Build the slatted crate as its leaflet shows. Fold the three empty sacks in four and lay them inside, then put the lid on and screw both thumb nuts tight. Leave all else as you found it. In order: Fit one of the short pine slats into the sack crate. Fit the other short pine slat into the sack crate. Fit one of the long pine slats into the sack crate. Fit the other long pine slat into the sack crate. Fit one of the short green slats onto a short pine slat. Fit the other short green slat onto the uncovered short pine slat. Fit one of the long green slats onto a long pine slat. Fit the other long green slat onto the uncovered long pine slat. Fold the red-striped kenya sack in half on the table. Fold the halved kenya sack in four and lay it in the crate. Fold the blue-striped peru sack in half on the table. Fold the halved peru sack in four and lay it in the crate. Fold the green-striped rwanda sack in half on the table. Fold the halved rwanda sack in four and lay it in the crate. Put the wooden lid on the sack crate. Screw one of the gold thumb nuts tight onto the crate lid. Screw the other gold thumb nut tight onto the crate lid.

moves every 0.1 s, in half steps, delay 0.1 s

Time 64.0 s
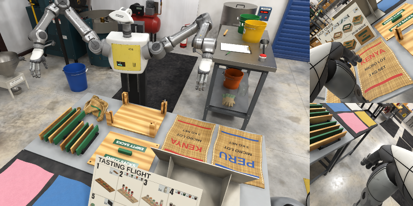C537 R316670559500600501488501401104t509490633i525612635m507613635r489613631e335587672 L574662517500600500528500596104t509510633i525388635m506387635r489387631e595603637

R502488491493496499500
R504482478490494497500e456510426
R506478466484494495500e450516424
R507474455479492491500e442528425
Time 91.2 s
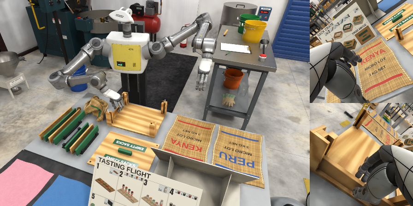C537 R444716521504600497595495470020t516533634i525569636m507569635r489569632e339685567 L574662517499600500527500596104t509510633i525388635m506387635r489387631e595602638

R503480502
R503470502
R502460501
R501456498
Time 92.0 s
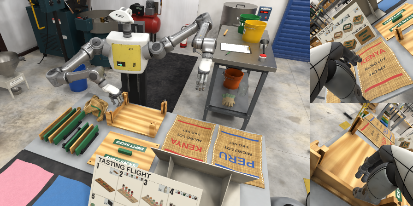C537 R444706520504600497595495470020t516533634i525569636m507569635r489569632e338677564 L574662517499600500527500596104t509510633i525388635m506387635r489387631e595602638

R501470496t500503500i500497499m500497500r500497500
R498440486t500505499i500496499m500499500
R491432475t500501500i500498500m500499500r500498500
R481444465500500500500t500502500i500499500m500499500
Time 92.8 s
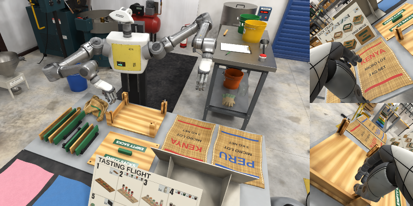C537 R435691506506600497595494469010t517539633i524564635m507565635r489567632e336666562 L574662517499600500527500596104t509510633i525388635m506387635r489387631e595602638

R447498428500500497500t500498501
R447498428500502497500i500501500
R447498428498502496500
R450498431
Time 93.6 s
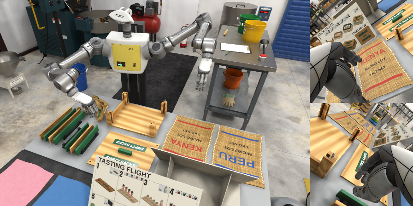C537 R413693476510599497595490469014t516535634i525566635m507566635r489567632e338664561 L574662517499600500527500596104t509510633i525388635m506387635r489387631e594602638

R484536449494494501500
R494532455493490502500
R507526468492488501500
R522520484492488501500
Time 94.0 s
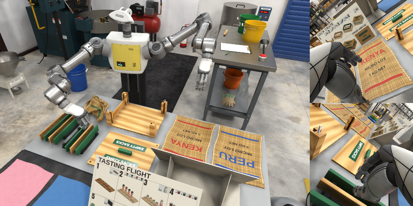C537 R405703462511599497595489470014t516535634i525566635m507566635r489567632e345667556 L574662517500600500527500596104t509510633i525388635m506387635r489387631e594602638

R533516503492486501500
R543510516
R552498525489484501500
R556486528
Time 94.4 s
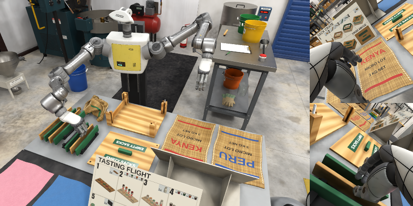C537 R402712457511599498594489469014t516535634i525566635m507566635r489567632e349669554 L574662517499600500527500596104t509510633i525388635m506387635r489387631e594602638

hold
hold
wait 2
R558468527
R560466527
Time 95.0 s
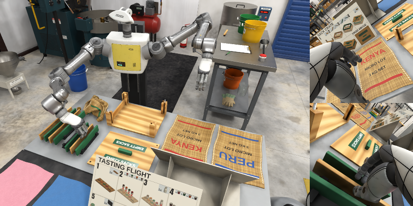C537 R402713457510599498594490468014t516535634i525566635m507566635r489567632e349670555 L574662517499600500527500596104t509510633i525388635m506387635r489387631e594602638

R560464527
hold
hold
hold
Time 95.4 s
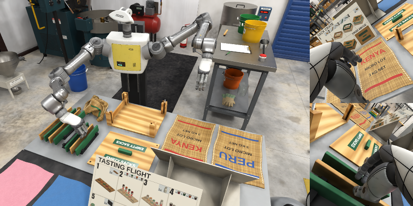C537 R402712457510599498594490468014t516535634i525566635m507566635r489567632e349670554 L574662517499600500527500596104t509510633i525388635m506387635r489387631e594602638

R558470530
R558472530
R558476530489484501500
R559480528
R556484526487484500500
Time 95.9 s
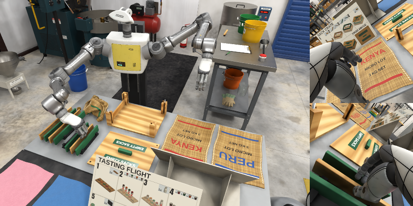C537 R402713457510599497594490468014t516535634i525566635m507566635r489567632e349670554 L574662517499600500527500596104t509510633i525388635m506387635r489387631e594602638

R555484527488486499500
R554480529
R552474528
R553472526
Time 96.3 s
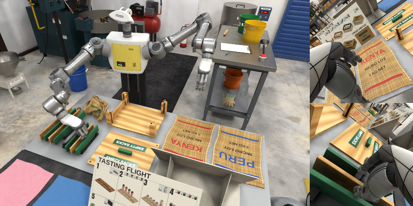C537 R401716457510599496594489466014t516535634i525566635m507566635r489567632e349672555 L574662517499600500527500596104t509510633i525388635m506387635r489387631e594602638

R555472527
R555472527
hold
hold
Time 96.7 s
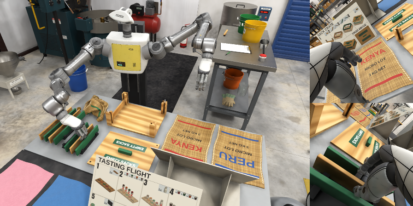C537 R401717457510599496594489466014t516535634i525566635m507566635r489567632e348673556 L574662517499600500527500596104t509510633i525388635m506387635r489387631e594602638

hold
hold
Rt500503500i500498500m500498500r500497500
Rt501505500i500495500m500495500r500494500
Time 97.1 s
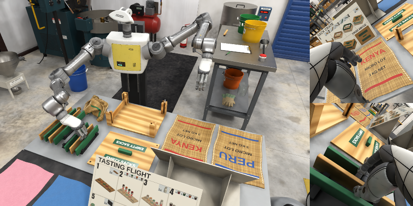C537 R401717457510599496594489466014t516535634i525566635m507566635r489567632e348673556 L574662517499600500527500596104t509510633i525388635m506387635r489387631e594602638

Rt501505500
Rt501505500i500495500m500495500r500494500
Rt500503499i500499499m500499499r500499499
Rt501510496i499495498m500498498r500497499
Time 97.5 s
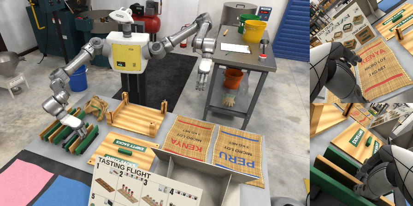C537 R401717457510599496594489466007t516538635i525562635m507562635r489561632e348673556 L574662517499600500527500596104t509510633i525388635m506387635r489387631e594602638

Rt502518493i498492496m499496497r500496498
Rt502521492i498490496m499495498r500497499
Rt502520493r500496498
Rt502519493m500495498
Rt502519493
Rt501519493r500497499
Rt501519493
Rt501519493
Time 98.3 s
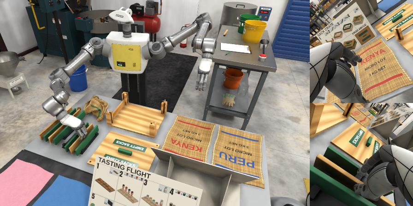C537 R401717457510599496594489467005t517540634i524561635m506562635r488561632e348673556 L574662517499600500527500596104t509510633i525388635m506387635r489387631e594602638

R556464528t501519493
R555460527t501519493
R553456526t501519493
R553450526t501519493
R555442527t501519493
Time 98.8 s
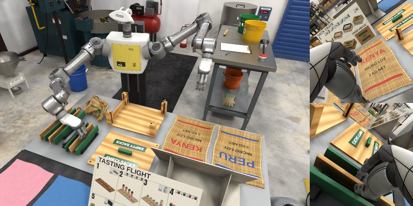C537 R401715457510599496594489466005t517540634i524561635m506562635r488561632e348672556 L574662517499600500527500596104t509510633i525388635m506387635r489387631e594602638

R554436529t501519493
R554428529490484503500t501519493r500497499e560462458
R555422527t501519493
R561416529t501519493
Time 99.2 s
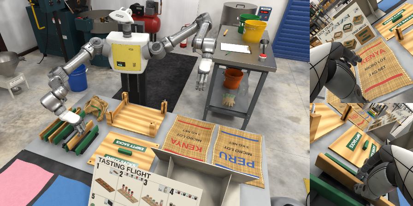C537 R401708457510599496594490466005t517540634i524562635m506562635r488561631e347668555 L574662517499600500527500596104t509510633i525388635m506387635r489387631e594602638

R571424535t500519493
R589434541493484502500t500519493
R604446545495486504500t500519493
R614452548495486504500t500519493
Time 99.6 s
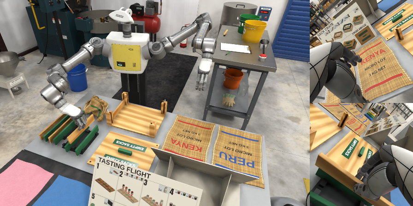C537 R405697458509600496594490467005t517540634i524562635m506561635r488560631e347663554 L574662517499600500527500596104t509510633i525388635m506387635r489387631e594602638

R616458549495488504500t500519493
R613460550498488503500t500519493
R612462549498488503500t500519493e585484459
R609462549498490503500t500519493e582482462
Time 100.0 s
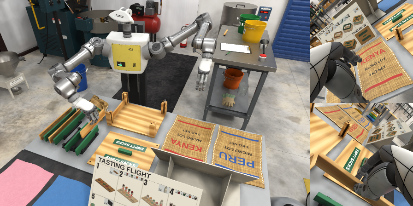C537 R422691463507600497594493467005t517540634i524562635m506561635r488560631e352661551 L574662517499600500527500596104t509510633i525388635m506387635r489387631e594602638

R606464549t500519493
R603466547498490503500t500519493
R601466546498492503500t499519493
R600470544498492503500t499519493
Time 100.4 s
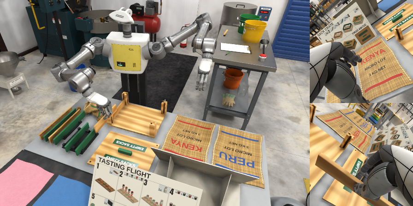C537 R440686468505600498595495469005t517540634i524562635m506561635r488560631e360657547 L574662517499600500527500596104t509510633i525388635m506387635r489387631e594603638

R599474546498494503500t499519493
R594482548499494502500t499519493
R593488547t499519493
R591494545498496499500t499519493
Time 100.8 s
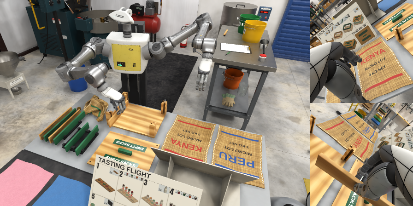C537 R457681474503600499595497469005t517540634i524562635m506561635r488560631e370654543 L574662517499600500527500596104t509510633i525388635m506387635r489387631e594603638

R591496545t499519493e581498484
R587496545499498502500t499519493e581496487
R585498543t499518493
R587498542t499518493
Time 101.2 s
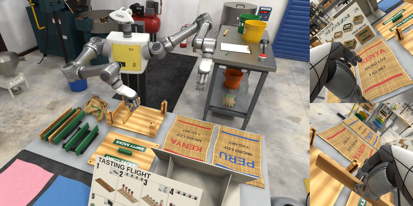C537 R475681480503600499595497469005t517540634i524562635m506561635r488560631e380652541 L574662517499600500527500596104t509510633i525388635m506387635r489387631e594602638

R586500539498500499500t499519493
R585498538t498518493
R582500538t498518493
R579502536500500500500t498518493
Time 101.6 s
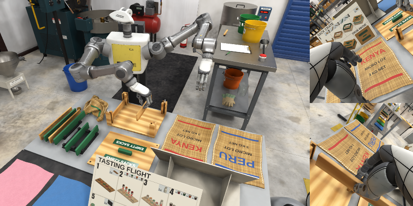C537 R493681487503600499595497469005t517540634i524562635m506561635r488560631e392652539 L574662517499600500527500596104t509510633i525388635m506387635r489387631e594603638

R575504533t498518493
R567506531t498518493
R554512529t498518493
R536516523t498518493
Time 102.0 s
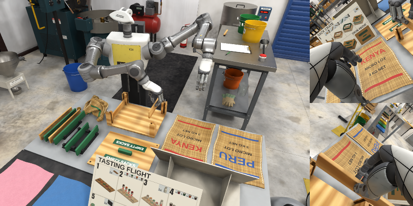C537 R509682493502600499595498469005t517540634i524562635m506561635r488560631e405651540 L575662517499600500527500596104t509510633i525388635m506387635r489387631e595603638

R522522517t498518493
R508522509t498518493
R501522508t498518493
R498516506t498518493
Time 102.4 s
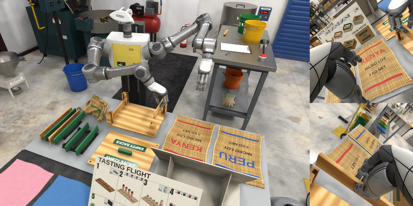C537 R515686496503600499595497469005t517540634i524562635m506561635r488560631e410654540 L575662517499600500527500596104t509510633i525388635m506387635r489387631e595603638

R498510506t497518493i499490497
R499504504t497518493
Rt497518493
Rt497518493
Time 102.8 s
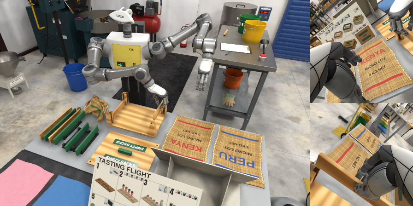C537 R515689496503600499595497469005t517541634i524562635m506561635r488560631e409655540 L575662517499600500527500596104t509510633i525388635m506387635r489387631e595603638

Rt497518493i499490496
Rt497518493
R496502505t497518493
R496504505502500501500t497518493
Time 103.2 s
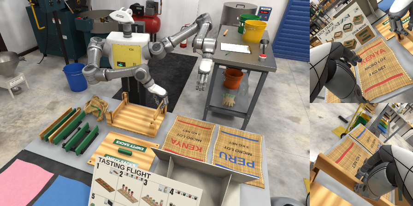C537 R515689496503600499595497469005t517540634i525562635m506561635r488561631e409655540 L575662517499600500527500596104t509510633i525388635m506387635r489387631e595603638

R498506503502498501500t497518493r500497499
R498508503502496501500t497518493
R498510503502496501500t497518493
R496510505502498501500t497518493
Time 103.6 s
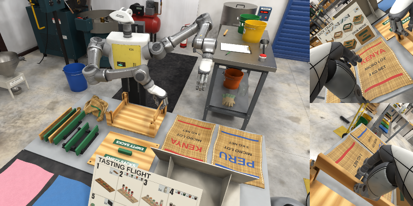C537 R514690496502600500596498471005t517540634i525562635m506561635r488561631e409656540 L575662517499600500527500596104t509510633i525388635m506387635r489387631e595603638

R496506505502498501500t497518493
Rt497518493
R498500503t496518493
Rt496518493
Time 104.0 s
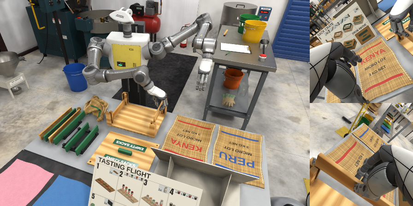C537 R514692496502600501596498472005t517540634i525562635m506561635r488561631e409657541 L575662517499600500527500596104t509510633i525388635m506387635r489387631e595603638

R499500504t496518493
Rt496518493
Rt496518493
Rt496518493
R496500505t496518493
R494502505t496518493
Rt496518493
Rt496518493
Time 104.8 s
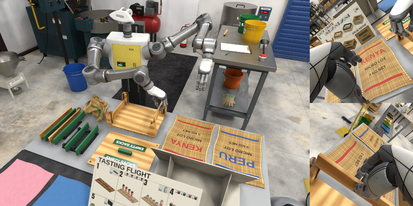C537 R514692496502600501596498472005t517540634i525562635m506561635r488561631e409657540 L575662517499600500527500596104t509510633i525388635m506387635r489387631e595603638

Rt496518493
Rt496518493m500496499
Rt496518493r501496498
Rt496518493
Rt496518493i498490496m500496498
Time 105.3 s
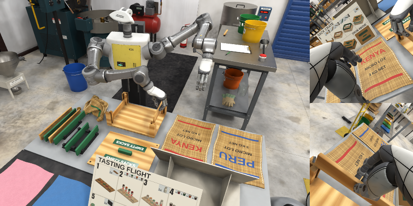C537 R513692496502600501596498472005t517540634i525562635m507561635r489560631e409657540 L575662517499600500527500596104t509510633i525388635m506387635r489387631e595603638

R502498504499502502500t496518493r500498499
Rt496518493
R501500506t496518493
R501500506t496518493
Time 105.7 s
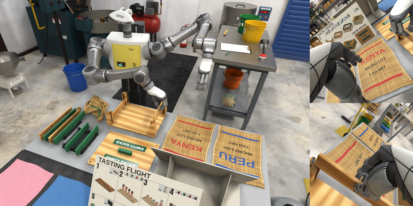C537 R514692496502600501596499471005t517540634i525562635m507561635r489561631e409657541 L575662517499600500527500596104t509510633i525388635m506387635r489387631e595603638

R501500506499502502500t496518493e526496502
Rt495518493e526498502
Rt495518493
Rt495518493
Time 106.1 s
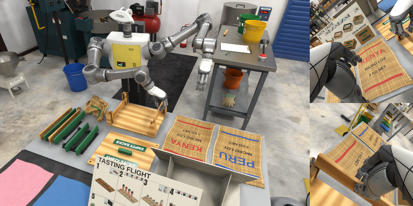C537 R514692496501600501596499471005t517540634i525562635m507561635r489561631e409655540 L575662517499600500527500596104t509510633i525388635m506387635r489387631e595602638

Rt495518493
Rt495518493
Rt495518493
Rt495518493
R499500504t495518493
R499502504t495518493
Rt495518493
R499504504500498500500t495518493
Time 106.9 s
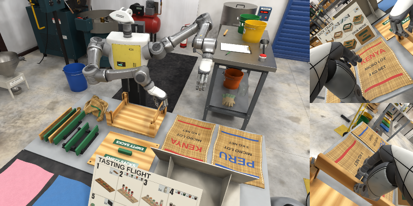C537 R514692496501600501596499471005t517540634i525562635m507561635r489561631e410656540 L575662517499600500527500596104t509510633i525388635m506387635r489387631e595603638

R499506504t495518493
R498506506t495518493
R498504506t495518493
Rt495518493
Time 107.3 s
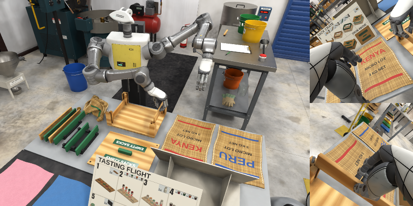C537 R514693496502600501596499471005t517540634i525562635m507561635r489561631e409657541 L575662517499600500527500596104t509510633i525388635m506387635r489387631e595603638

R499502504t495518493
Rt495518493
Rt495518493
Rt495518493
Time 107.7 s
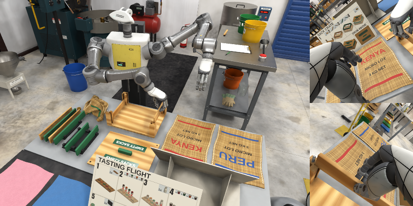C537 R514694496502600501596499471005t517540634i525562635m507561635r489561631e409657541 L575662517499600500527500596104t509510633i525388635m506387635r489387631e595603638

Rt495518493
Rt495518493
R498502506t495518493
R496506505t495518493
R498512503t495518493
R499516504t495518493
R498522506t495518493
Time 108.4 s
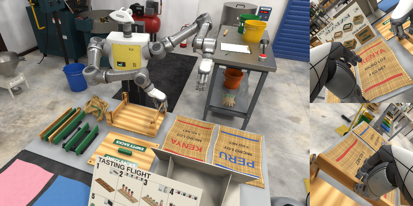C537 R514696495501600501596499471005t517540634i525562635m507561635r489561631e409658541 L575662517499600500527500596104t509510633i525388635m506387635r489387631e595603638

R498526506t495518493
R499530504t495518493
R499534504t495518493
R498538506t494518493
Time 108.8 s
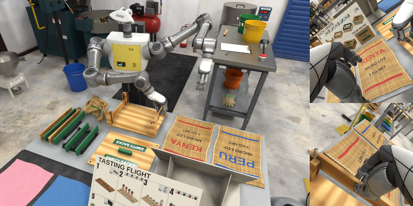C537 R514702496502600501596499471005t517540634i525562635m507561635r489561631e409661541 L575662517499600500527500596104t509510633i525388635m506387635r489387631e595603638

R498540506t494518493
R499538504t494518493
R499536504t494518493
R498532506t494518493
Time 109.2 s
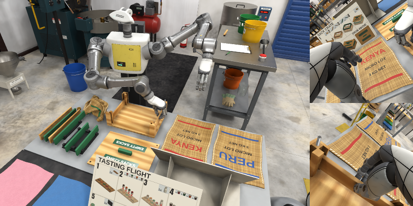C537 R514710495502600501596499471005t517540634i525562635m507561635r489561631e409667542 L575662517499600500527500596104t509510633i525388635m506387635r489387631e595603638

R498528506t494518493
R498520506t494518493
R498512506t494518493
R498508506t494518493
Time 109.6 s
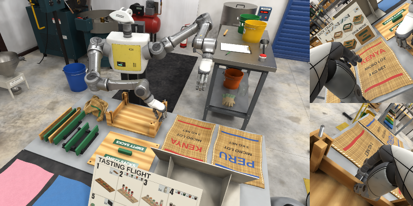C537 R514715496502600501596499471005t517540634i525562635m507561635r489561631e409670543 L575662517499600500527500596104t509510633i525388635m506387635r489387631e595603638

Rt494518493
Rt494518493
Rt494518493
Rt494518493
Rt494518493
Rt496511496i499494498m500497499r500499500
Rt499502500i500499500m500499500r500499500
Rt500499500i500501500m500501500r500501500
hold
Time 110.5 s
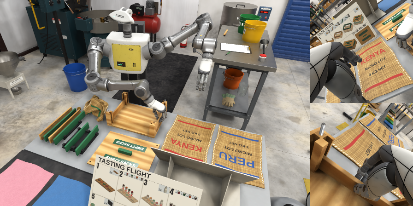C537 R514716496502600501596499471007t517539634i525562635m507562635r489561631e409671543 L575662517499600500527500596104t509510633i525388635m506387635r489387631e595603638

Ri500501500m500501500r500502500
Rt500500499i500501500m500502500
Rt499496500i500504500m500504500r500504500
Rt499494500i500506500m500505500r500506500
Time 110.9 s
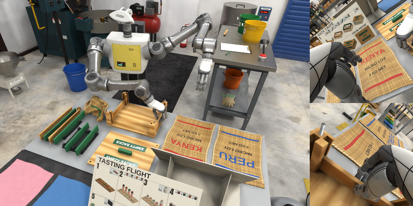C537 R514716496502600501596499471010t517538634i525564635m507564635r489563631e409671543 L575662517499600500527500596104t509510633i525388635m506387635r489387631e595603638

Ri500504500r500506500
hold
hold
hold
R498496503
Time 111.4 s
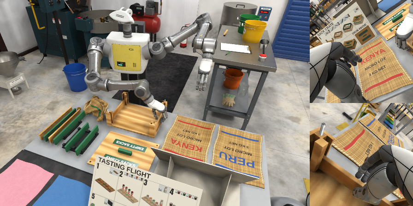C537 R514716496502600501596499471020t516532634i525569635m507568635r489569631e409671543 L575662517499600500527500596104t509510633i525388635m506387635r489387631e595603638

R498488503
R498478506
R498466506
R499452504
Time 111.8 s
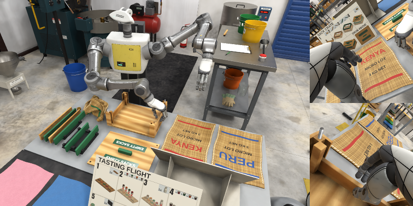C537 R514713496502600501596499471020t516532634i525569635m507568635r489569631e409670542 L575662517499600500527500596104t509510633i525388635m506387635r489387631e595603638

R499444504e524466498
R498462506e523478500
R499484504e523490503
R499500504e524504506
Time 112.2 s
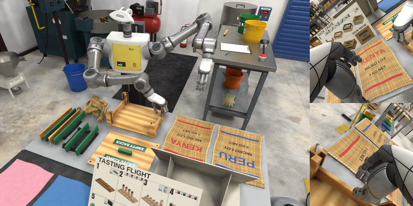C537 R514704496502600501596499471020t516532634i525569635m507568635r489569631e409663541 L575662517499600500527500596104t509510633i525388635m506387635r489387631e595602638

hold
hold
R498466506t500502500i500498500m499498500r500498500
R494434505i500499500m499499500r500497500
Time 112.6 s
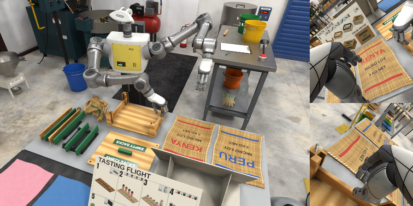C537 R514703496502600501596499471020t516532634i525569635m507568635r489569631e409663541 L575662517499600500527500596104t509510633i525388635m506387635r489387631e595602638

R475430506t501509498i500495499m500497499
R453448509498502499500t500502500i500498500m500499500
R424468510t500505499i500496499m500498499
R404482509t499497501i500501500m500500501e424510500
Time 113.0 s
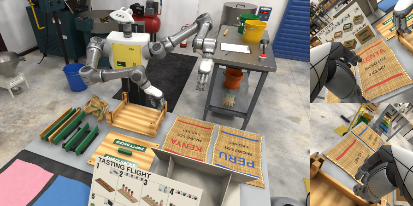C537 R509691496502600500596498471011t517538633i525565635m506566635r489567631e404657540 L575662517499600500527500596104t509510633i525388635m506387635r489387631e595602638

R394490509500500500500
R391492510500502500500
R390492511500502500500
R390492511
